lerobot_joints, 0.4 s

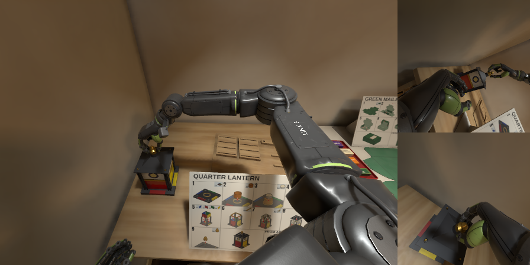R joints 92 34 -100 88 98 -45 -11, 540 -57 230, 1 0 -100, 48 88 0, 20, tips 16 30 124, 24 66 125, 6 65 125, -10 41 58, -22 40 52. L joints -48 11 -4 125 118 -22 -12, 273 99 151, 42 -90 8, -88 -39 26, 26, tips 15 -27 124, 21 -67 125, 4 -67 126, -12 -68 122, -27 -70 109. Torso joints 464. Base. Camera 96 -38 680, 67 -34 -66, -45 -89 0
{"right_j1.pos": 92.0, "right_j2.pos": 33.5, "right_j3.pos": -99.8, "right_j4.pos": 87.8, "right_j5.pos": 98.3, "right_j6.pos": -44.7, "right_j7.pos": -10.8, "right_grip.pos": 21, "right_thumb_x.pos": 15.8, "right_thumb_y.pos": 29.7, "right_thumb_z.pos": 123.9, "right_index_x.pos": 23.7, "right_index_y.pos": 65.6, "right_index_z.pos": 125.0, "right_middle_x.pos": 6.4, "right_middle_y.pos": 64.6, "right_middle_z.pos": 125.4, "right_ring_x.pos": -9.7, "right_ring_y.pos": 40.8, "right_ring_z.pos": 57.7, "right_little_x.pos": -21.5, "right_little_y.pos": 40.4, "right_little_z.pos": 52.5, "left_j1.pos": -48.5, "left_j2.pos": 10.6, "left_j3.pos": -3.7, "left_j4.pos": 124.7, "left_j5.pos": 117.6, "left_j6.pos": -21.8, "left_j7.pos": -11.8, "left_grip.pos": 27, "left_thumb_x.pos": 15.0, "left_thumb_y.pos": -26.6, "left_thumb_z.pos": 124.4, "left_index_x.pos": 20.9, "left_index_y.pos": -67.3, "left_index_z.pos": 125.0, "left_middle_x.pos": 4.1, "left_middle_y.pos": -67.0, "left_middle_z.pos": 125.7, "left_ring_x.pos": -12.4, "left_ring_y.pos": -68.1, "left_ring_z.pos": 121.7, "left_little_x.pos": -27.4, "left_little_y.pos": -69.8, "left_little_z.pos": 109.0, "t1.pos": 464.0, "forward.pos": 0.0, "left.pos": 0.0, "turn_left.pos": 0.0}

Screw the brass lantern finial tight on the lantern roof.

{"right_j1.pos": 99.7, "right_j2.pos": 31.9, "right_j3.pos": -109.3, "right_j4.pos": 98.7, "right_j5.pos": 68.5, "right_j6.pos": -46.1, "right_j7.pos": 47.9, "right_grip.pos": 6, "right_thumb_x.pos": 16.4, "right_thumb_y.pos": 37.0, "right_thumb_z.pos": 122.0, "right_index_x.pos": 23.1, "right_index_y.pos": 60.2, "right_index_z.pos": 123.9, "right_middle_x.pos": 6.1, "right_middle_y.pos": 60.0, "right_middle_z.pos": 123.8, "right_ring_x.pos": -9.7, "right_ring_y.pos": 41.7, "right_ring_z.pos": 56.8, "right_little_x.pos": -21.3, "right_little_y.pos": 40.9, "right_little_z.pos": 52.0, "left_j1.pos": -48.7, "left_j2.pos": 11.0, "left_j3.pos": -3.9, "left_j4.pos": 125.3, "left_j5.pos": 117.3, "left_j6.pos": -21.3, "left_j7.pos": -11.3, "left_grip.pos": 27, "left_thumb_x.pos": 15.2, "left_thumb_y.pos": -26.5, "left_thumb_z.pos": 124.4, "left_index_x.pos": 20.9, "left_index_y.pos": -67.2, "left_index_z.pos": 125.5, "left_middle_x.pos": 4.1, "left_middle_y.pos": -67.0, "left_middle_z.pos": 125.7, "left_ring_x.pos": -12.5, "left_ring_y.pos": -67.4, "left_ring_z.pos": 121.7, "left_little_x.pos": -27.4, "left_little_y.pos": -69.7, "left_little_z.pos": 108.9, "t1.pos": 461.9, "forward.pos": 0.0, "left.pos": 0.0, "turn_left.pos": 0.0}
